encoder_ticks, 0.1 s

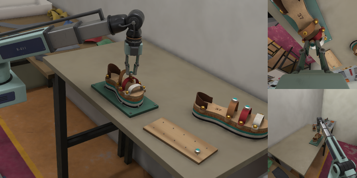R joints 46 109 112 112 0 -110 -106, 498 -464 155, 0 0 -100, 86 -50 0, 20. Torso joints 701. Base. Camera -331 -1505 795, 56 68 -48, 80 -60 7
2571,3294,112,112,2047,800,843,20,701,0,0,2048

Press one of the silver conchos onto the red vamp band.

2572,3292,112,112,2047,801,843,0,701,0,0,2048
